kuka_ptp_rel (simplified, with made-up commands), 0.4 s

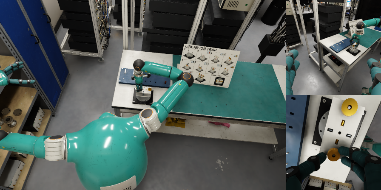R joints 79 84 -64 119 -83 87 58, 394 -293 120, 0 0 -100, -100 7 0, 25, tips 0 -22 145, 12 17 145, -12 22 147. L joints 49 70 23 93 -57 93 -113, 419 318 450, 35 -87 -34, -92 -38 2, 126, tips 0 75 145, 12 -74 147, -12 -74 147. Torso joints 478. Base. Camera -393 -2 1272, 51 -22 -83, -32 -95 5

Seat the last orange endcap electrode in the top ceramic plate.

R: PTP_REL {A1 1.24, A2 0.80, A3 1.01, A4 -0.34, A5 1.75, A6 1.61, A7 -0.63}
R: GRIP(16.9)
R: SET_thumb({thumb_x 0.0, thumb_y 3.1, thumb_z 1.8})
R: SET_index({index_x 0.0, index_y -1.6, index_z 2.2})
R: SET_middle({middle_x 0.0, middle_y -5.2, middle_z 0.1})
L: PTP_REL {A1 -0.05, A2 0.00, A3 0.06, A4 0.01, A5 0.01, A6 0.02, A7 0.00}
